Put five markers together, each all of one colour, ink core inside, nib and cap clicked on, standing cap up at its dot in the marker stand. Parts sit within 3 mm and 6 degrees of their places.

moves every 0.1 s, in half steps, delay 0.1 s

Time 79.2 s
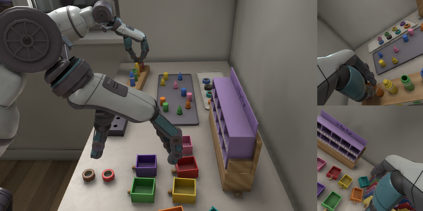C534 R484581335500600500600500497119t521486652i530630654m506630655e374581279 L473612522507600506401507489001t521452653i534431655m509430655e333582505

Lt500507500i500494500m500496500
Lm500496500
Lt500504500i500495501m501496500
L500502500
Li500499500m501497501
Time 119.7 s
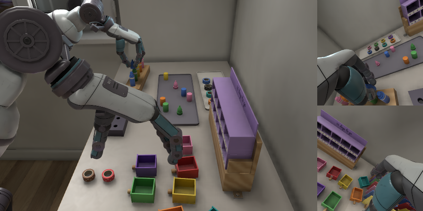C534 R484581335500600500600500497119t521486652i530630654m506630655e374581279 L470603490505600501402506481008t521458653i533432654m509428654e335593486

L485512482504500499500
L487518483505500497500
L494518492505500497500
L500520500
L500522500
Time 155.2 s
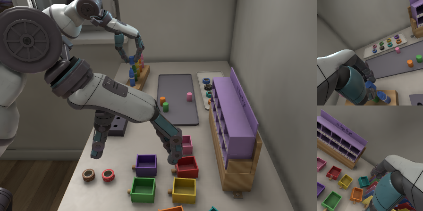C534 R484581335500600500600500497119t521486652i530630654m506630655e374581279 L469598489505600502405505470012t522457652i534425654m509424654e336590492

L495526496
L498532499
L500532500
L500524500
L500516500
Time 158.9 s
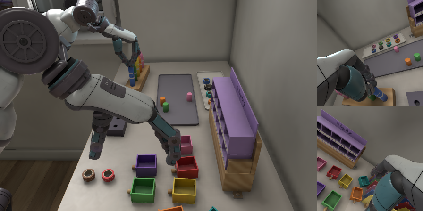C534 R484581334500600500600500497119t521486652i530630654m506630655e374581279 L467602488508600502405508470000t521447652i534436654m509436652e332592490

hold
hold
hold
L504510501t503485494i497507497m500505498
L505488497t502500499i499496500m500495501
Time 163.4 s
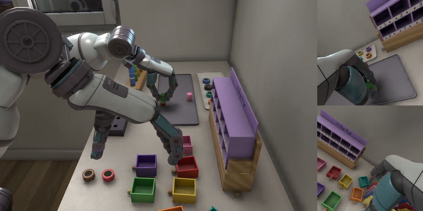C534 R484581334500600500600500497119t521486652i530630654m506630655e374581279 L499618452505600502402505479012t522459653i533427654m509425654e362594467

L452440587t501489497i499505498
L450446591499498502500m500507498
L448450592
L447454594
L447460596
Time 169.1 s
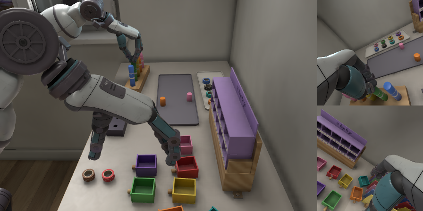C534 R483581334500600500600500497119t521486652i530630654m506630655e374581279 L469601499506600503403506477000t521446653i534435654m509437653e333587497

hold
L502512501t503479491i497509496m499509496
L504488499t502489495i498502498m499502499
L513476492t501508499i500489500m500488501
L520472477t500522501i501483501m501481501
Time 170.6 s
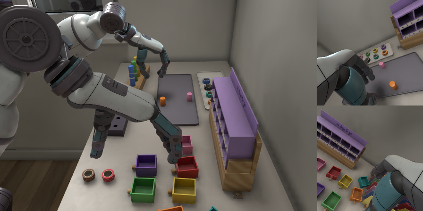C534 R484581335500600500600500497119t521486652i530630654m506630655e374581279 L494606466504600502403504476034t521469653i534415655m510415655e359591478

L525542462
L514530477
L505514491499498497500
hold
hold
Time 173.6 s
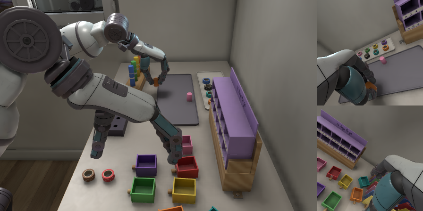C534 R484581335500600500600500497119t521486652i530630654m506630655e374581279 L493614475505600501403505476013t522459653i533427655m509426654e354591481

L466456594t500493498m500504499
L466458596
L466460594500502500500t500492498
L466466596
L467468599
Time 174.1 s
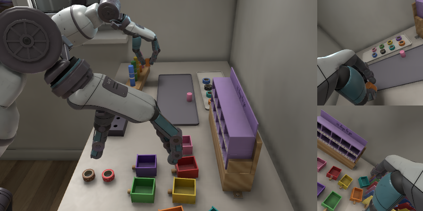C534 R484581335500600500600500497119t521486652i530630654m506630655e374581279 L484602498505600501403505477013t521459653i533427655m509426654e347585496

L468476595
L469484585
L475494568499502502500m500505498
L483500549t500493498m500504498
L490504528t500492498
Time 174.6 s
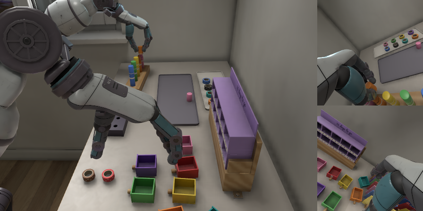C534 R484581335500600500600500497119t521486652i530630654m506630655e374581279 L476597520505600501403505478013t521459653i533427655m509426654e340579507

Lt500493498
hold
hold
hold
L494506494501500498500
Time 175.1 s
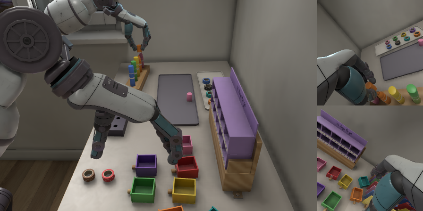C534 R484581335500600500600500497119t521486652i530630654m506630655e374581279 L475597524504600501402504479013t521460653i533427654m509426654e338578508

L489512490503500497500
L489522490
L495526496
L499532497
L500532500
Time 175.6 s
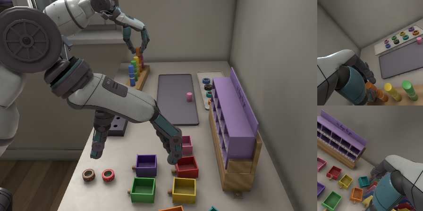C534 R484581335500600500600500497119t521486652i530630654m506630655e374581279 L473601522506600502403506479013t521460653i533427654m509426654e335580507

L500524500501500498500
L500516500
hold
hold
hold
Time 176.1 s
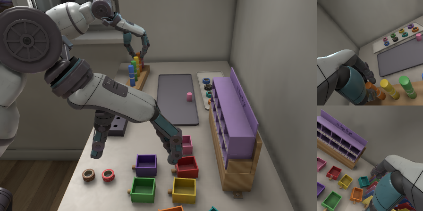C534 R484581335500600500600500497119t521486652i530630654m506630655e374581279 L473606522506600502403507479013t521460653i533427654m509426654e334581505

Lt500494499i500503499
Lt500497500i500501500m500501500
Lt500500499i500499500m500499500
Lt500500499
Lt500501500i500499500m500499500
Lt500501500i500499500m500499500
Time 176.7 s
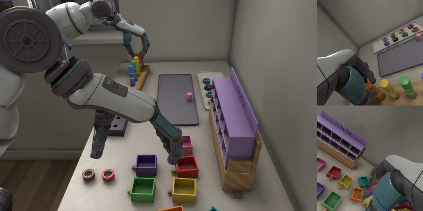C534 R484581335500600500600500497119t521486652i530630654m506630655e374581279 L473606522506600503403507479015t521461653i534426655m509424654e334581505

Lt500502500i500497500m500498500
Lt500504500i500495500m500495500
Lt500503500m500497500
Li500497500m500498500
Li500498500
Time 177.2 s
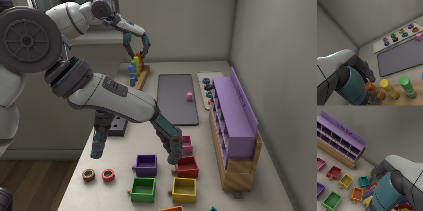C534 R484581335500600500600500497119t521486652i530630654m506630655e374581279 L473606522506600503403507479023t521465653i534421655m509420654e334581505

L500484500
L500464500t501499500i500501500m500501500
L499456502t501495500i500505500m500504500
L499472502i500505500m500505500
L499488502t500496500i500506500m500505500
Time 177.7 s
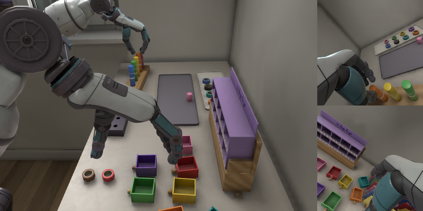C534 R484581335500600500600500497119t521486652i530630654m506630655e374581279 L473600522506600503403507479019t522462653i534423655m509422654e335580507

Lt500497500i500505500m500505500
L500498500t500497500i500506500m500505500
Lt500496500i500506500m500505500
Lt500496500i500506500m500505500
L500502500t499496500i500505500m500505500
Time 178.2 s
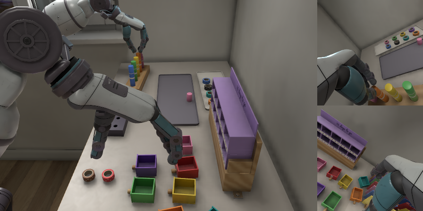C534 R484581335500600500600500497119t521486652i530630654m506630655e374581279 L473599522506600503403507479005t522456653i534432655m509430655e335579507

L500506500t499496500m500505500
L500512500t500496500m500503500
L500518500t500496500
L500524500t500499500i500501500
L498532499t501492497i499505498m500503498
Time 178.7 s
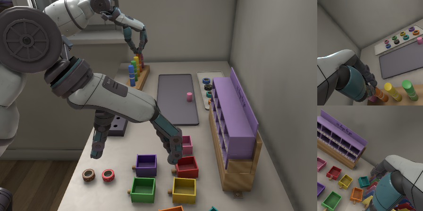C534 R484581335500600500600500497119t521486652i530630654m506630655e374581279 L473601522507600503403507479000t521451653i534435655m509437654e335580507

L498540499t502483494i498508496m499507497
L500540500t503478491i497510495m499509496
Li497511496m499509497
hold
hold
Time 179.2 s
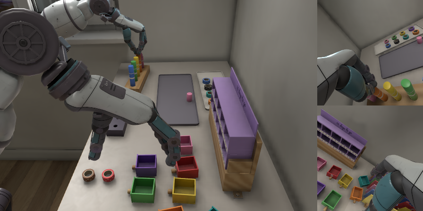C534 R483581334500600500600500497119t521486652i530630654m506630655e374581279 L473602522507600503403508479000t521448652i533438654m509439652e334580506

hold
L502510501t503482493i498508496m499506497
L503488499t502495497i500497499m500496500
L514478490t501512501i501484501m501482502
L527476475t500521501i501480501m501481501
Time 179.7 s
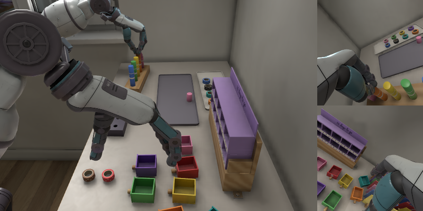C534 R484582335500600500600500497119t521486652i530630654m506630655e374582279 L473601522506600503403506479000t522448651i534436654m509436652e335580507

L544490450500498500500t500520502i500482501m500482502
L559506431499498502500
L572514419
L574522419
L572526419500498500500
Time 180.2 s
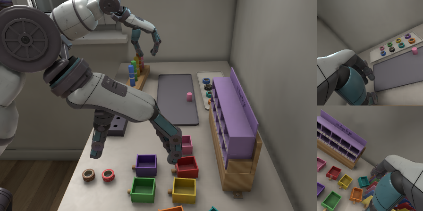C534 R484581334500600500600500497119t521486652i530630654m506630655e374581279 L487600508505600502403506478033t522469653i534416655m509415655e347581502

L571526421
L572524419500498500500
L572528419
L572530419498498499500
L571530421
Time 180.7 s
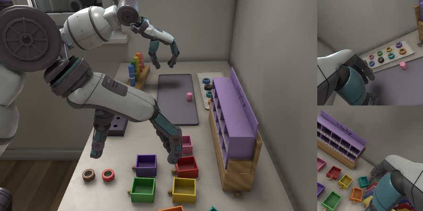C534 R484581335500600500600500497119t521486652i530630654m506630655e374581279 L505606488505600502403505476034t522469653i534415655m509415655e365583488

L571528421500498500500
L569530422
L563528426
L555526438501498498500
L541520455
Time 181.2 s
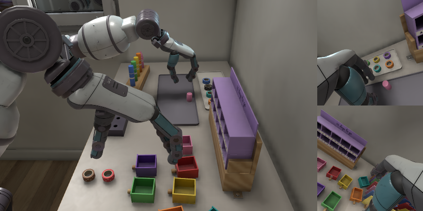C534 R484581335500600500600500497119t521486652i530630654m506630655e374581279 L522613469504600501403504475034t522469653i534415655m509415655e381581473

L527514471
L511508487
hold
hold
L500500500
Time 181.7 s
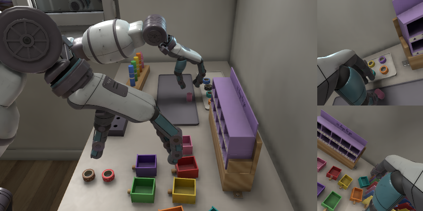C534 R484581335500600500600500497119t521486652i530630654m506630655e374581279 L527615463504600502404505474034t522469653i534415655m509415655e386580467

hold
L500508500t500497500i500503500m500504500
L498520499t500498500m500501500
L498536499t500494499i500504499m500503499
L499548497t500498500i500501500m500502500
L498550499i500502500m500501500
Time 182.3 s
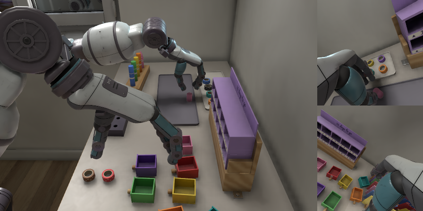C534 R484581335500600500600500497119t521486652i530630654m506630655e374581279 L527618463505600502403505474028t522467653i534419655m509417654e385581466

L501544498t500496499i499503499m500503499
L500532500t500499500i500503500m500502500
L500520500t499497500i500504500m500504500
L500510500t499498501m500504501
L500504500i500505500m500504500
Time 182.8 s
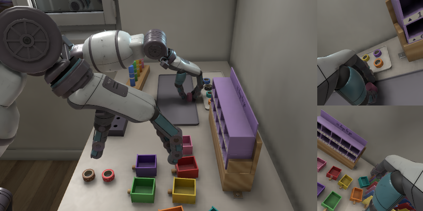C534 R484581335500600500600500497119t521486652i530630654m506630655e374581279 L527628463505600502403505474021t522463653i534422655m509421654e384582465

Lt500497500i500505500m500505500
Lt500495500i500505500m500505500
Lt500499500i500501500m501500500
Lt501495499i500501499m500501499
Lt501491497i499503498m500503498
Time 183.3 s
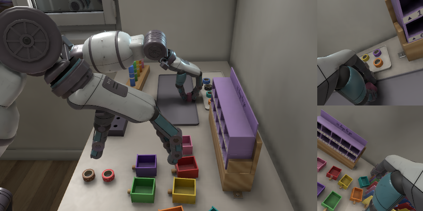C534 R484581335500600500600500497119t521486652i530630654m506630655e374581279 L527628463505600502404505474014t521461654i534428655m509426655e384582465

L500498500t501488496i499505498m499505497
L499482504
L492464510i499506498m499506498
L478448535
L459446558m500506498
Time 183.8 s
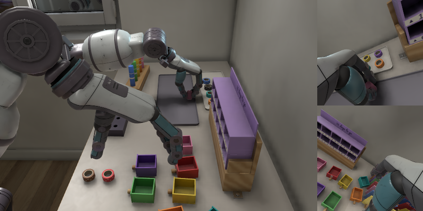C534 R484581335500600500600500497119t521486652i530630654m506630655e374581279 L527625464505600502404505474012t522459652i534427654m509426654e384582466

L445448581
L441456588
L440462592
L440466592
L438470591
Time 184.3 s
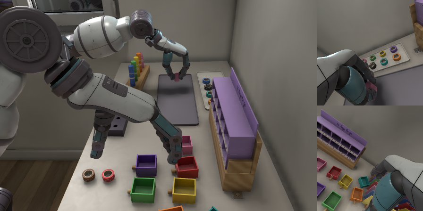C534 R484581335500600500600500497119t521486652i530630654m506630655e374581279 L514613482505600502404506474012t522459653i534428654m509426654e373583480

L438472591
L438474591
L438472591
L438476591499502502500
L440476592
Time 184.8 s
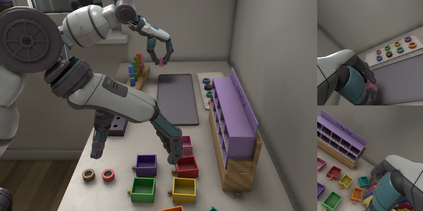C534 R484581335500600500600500497119t521486652i530630654m506630655e374581279 L498606504505600502403505474012t522459652i534428654m509426654e359581495

L439476593
L438476591
L442478584
L450480572
L465484554
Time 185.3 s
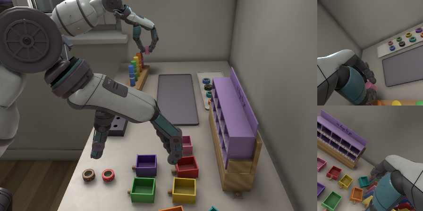C534 R484581335500600500600500497119t521486652i530630654m506630655e374581279 L483600527505600502403505475012t522459652i534428654m509426654e345577508

L476490534
L490494518
hold
L500500500
hold
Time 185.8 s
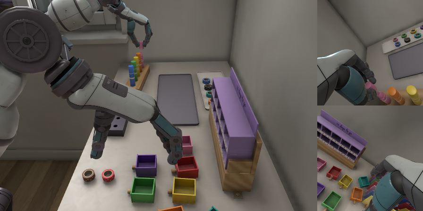C534 R484581335500600500600500497119t521486652i530630654m506630655e374581279 L477597535505600501403505475012t522459652i534428654m509426654e340574512

Lt499490498i499505499
L497504497
L491510490501500498500
L489518490503500497500
L492524493503500497500
